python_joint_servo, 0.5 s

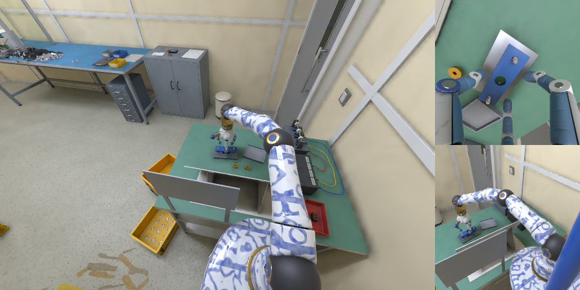R joints -1 71 52 56 -51 72 35, 629 238 65, 0 0 -100, 99 16 0, 71, tips 0 -49 147, 35 21 146, -35 20 147. Torso joints 595. Base. Head 11 49. Camera 17 167 767, 65 13 -75, 20 -98 0
arm.servo_j([-0.026, 1.240, 0.904, 0.976, -0.894, 1.265, 0.617])
arm.gripper.move(0.071)
arm.move_thumb(0.000, -0.049, 0.147)
arm.move_index(0.035, 0.021, 0.146)
arm.move_middle(-0.035, 0.020, 0.147)
torso.move(0.595)
base.move(0.000, 0.000, 0.000)
head.move(0.200, 0.849)

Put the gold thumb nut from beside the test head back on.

arm.servo_j([0.149, 1.148, 1.055, 1.253, -0.981, 1.267, 0.042])
arm.gripper.move(0.068)
arm.move_thumb(0.000, -0.042, 0.147)
arm.move_index(0.036, 0.021, 0.146)
arm.move_middle(-0.035, 0.021, 0.147)
